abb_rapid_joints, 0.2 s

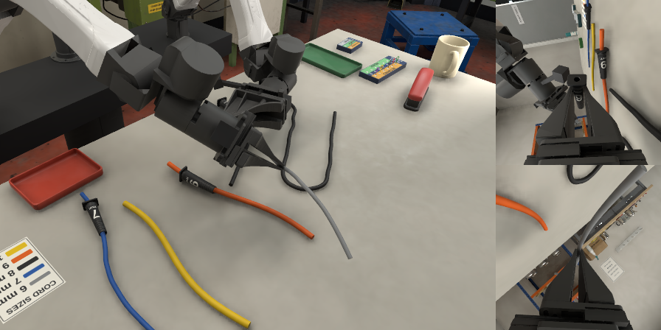R joints 12 45 75 -4 80 48, 680 -98 100, 83 37 -42, 6 69 72, 4. L joints 19 53 91 -43 30 78, 519 -37 76, 19 -98 -9, 3 10 -99, 14. Camera 914 -521 497, -43 63 -64, 79 61 6
T_ROB_R: MoveAbsJ [12.5,44.8,75.1,-4.5,79.6,48.1], vmax, fine, tool0;
T_ROB_R: g_MoveTo 4.3;
T_ROB_L: MoveAbsJ [19.0,53.0,90.6,-42.8,30.4,77.9], vmax, fine, tool0;
T_ROB_L: g_MoveTo 14.4;

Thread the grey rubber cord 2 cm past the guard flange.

T_ROB_R: MoveAbsJ [13.0,44.5,77.2,-7.3,79.8,49.4], vmax, fine, tool0;
T_ROB_R: g_MoveTo 0.0;
T_ROB_L: g_MoveTo 4.4;
